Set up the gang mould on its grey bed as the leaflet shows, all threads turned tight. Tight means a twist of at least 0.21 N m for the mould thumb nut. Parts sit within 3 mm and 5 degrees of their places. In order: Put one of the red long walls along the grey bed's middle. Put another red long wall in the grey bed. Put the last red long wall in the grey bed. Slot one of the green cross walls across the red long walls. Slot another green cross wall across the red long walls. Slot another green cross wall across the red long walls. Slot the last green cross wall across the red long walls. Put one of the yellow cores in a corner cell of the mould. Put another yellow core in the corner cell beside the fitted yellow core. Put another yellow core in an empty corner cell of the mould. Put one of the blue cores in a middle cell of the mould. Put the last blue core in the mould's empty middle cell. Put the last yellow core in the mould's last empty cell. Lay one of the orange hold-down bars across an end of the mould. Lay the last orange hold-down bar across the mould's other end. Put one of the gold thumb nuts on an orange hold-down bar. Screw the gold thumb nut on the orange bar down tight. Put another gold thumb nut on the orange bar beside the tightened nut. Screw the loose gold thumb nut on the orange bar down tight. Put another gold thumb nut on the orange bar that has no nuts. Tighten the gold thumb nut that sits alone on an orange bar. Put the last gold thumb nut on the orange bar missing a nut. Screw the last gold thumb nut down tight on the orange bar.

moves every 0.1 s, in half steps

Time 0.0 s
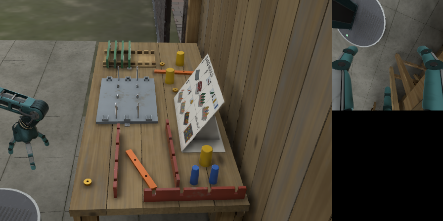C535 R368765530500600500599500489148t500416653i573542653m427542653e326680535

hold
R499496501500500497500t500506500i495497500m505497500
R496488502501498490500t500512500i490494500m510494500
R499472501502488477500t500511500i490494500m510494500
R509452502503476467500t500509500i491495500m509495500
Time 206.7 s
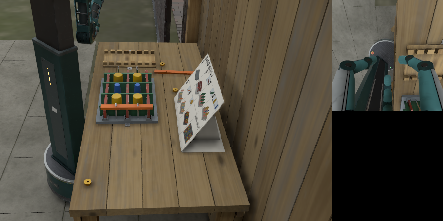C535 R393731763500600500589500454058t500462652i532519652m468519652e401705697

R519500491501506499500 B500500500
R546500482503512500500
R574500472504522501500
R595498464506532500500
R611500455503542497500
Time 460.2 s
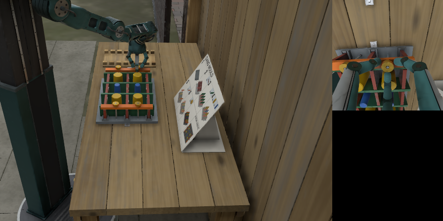C535 R471739679500600501587501451036t500474653i523513653m477513652e447662621

Rt500503500i497498500m502499500
Rt500505500i495497500m504498500
Rt500505500m504497500
Rt500505500i495497500m504497500
Rt500501500i499500500m504497500
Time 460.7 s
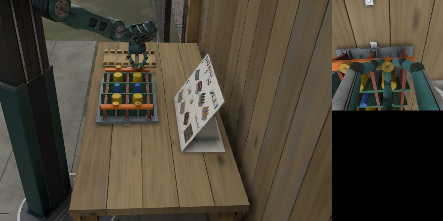C535 R471739680500600501587501451027t500478653i519511653m482511653e447662621

Rm504497500
Rt500503499i497498499m501499500
Rt500512495i485491493m511493494
Rt500519491i476486486m520489487
Rt500519490i476486485m521488486
R500500500500504500500t500521490i474485484m523486485
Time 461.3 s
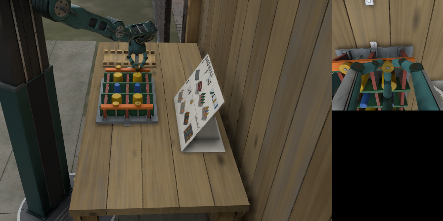C535 R471739680500600500587500451023t500480652i517510652m483510652e447662621

R500498500500522500500t500518492i477487487m521488488
R500498500499544499500
R500498500499572499500t500519490i475485484m524486485
R500498500500594500500t500522488i472484481m527485482
R499498499501604499500t500524487i470483479m530483479
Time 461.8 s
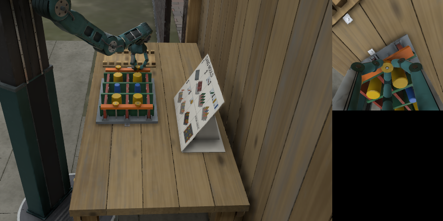C535 R471739679500600499545499410022t500480652i516509652m484509652e440676613

R497498500501602499500
R497498503503588500500i472484481m528484480
R499498504501566499500t500526486
R502498504501538499500
Ri470482479
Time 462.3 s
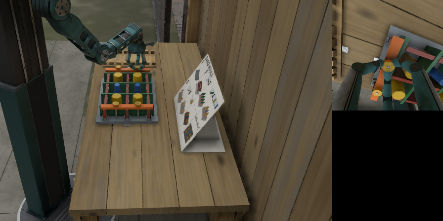C535 R470739680500600500488501401022t500482652i519511653m485509651e431684607

R503498500500504500500
hold
hold
R501500499500524500500
R503500497500542500500
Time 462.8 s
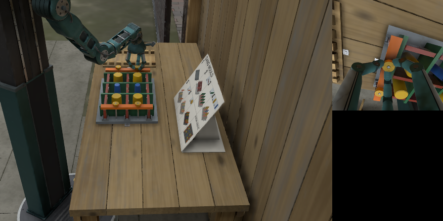C535 R470739680500600500478500402022t500482652i519511653m485509651e431685608

R503500497500540500500i468481478m527485481
R503500497500530500500
hold
Rt500522488
hold
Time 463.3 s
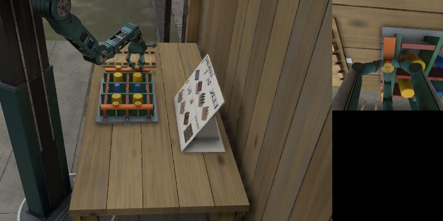C535 R471739680500600500462500407022t500483651i516509652m482510652e429685608

Rt500521488m531483479
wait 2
Rt500511495i484491491m517491492
Rt500500501i499500500m501500500
R496500499t500499500i501500500m499500500
Rt500499500i501501500m499501500
Rt500499499i501501499m499501499
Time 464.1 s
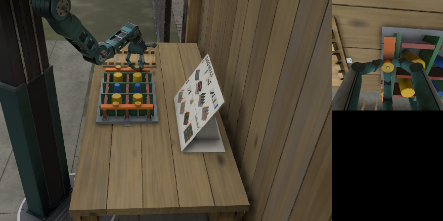C535 R471739680500600500462500408027t500480652i519511653m480511653e429685608

R499500499500502500500t500498499i501501499m498501500
R499500499t500491500i507504499m493504500
Rt500483500i514508499m489507500
Rt500480500i516509499m485509500
Rt500486500i512507500
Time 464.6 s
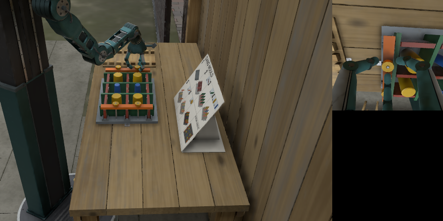C535 R471739680500600500461500408054t500464652i530518652m470517652e429685607

hold
hold
hold
hold
R500494500
R500484500
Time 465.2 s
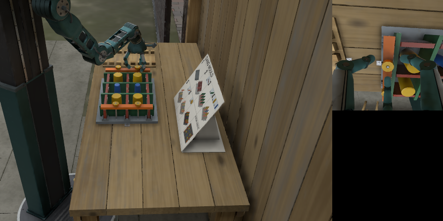C535 R471738680500600500461501408068t500458652i536521652m463521652e429685607

R500474500506494497500
R499466499514484491500
R499458499512468490500
R499446499501446496500
R500440500490434502500
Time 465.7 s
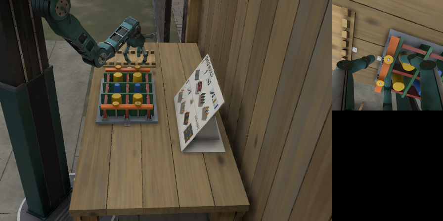C535 R470726680504600507491507401068t500458652i537521652m463521652e429687605

R501442501486434503500
R503452503489444503500
R501464501493460505500
R499476499497476503500
R500490497499490501500
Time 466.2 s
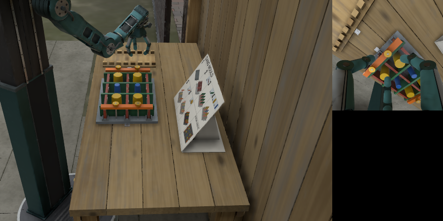C535 R471716680501600500530500405068t500458652i537521652m463521652e438678612

hold
hold
hold
hold
hold
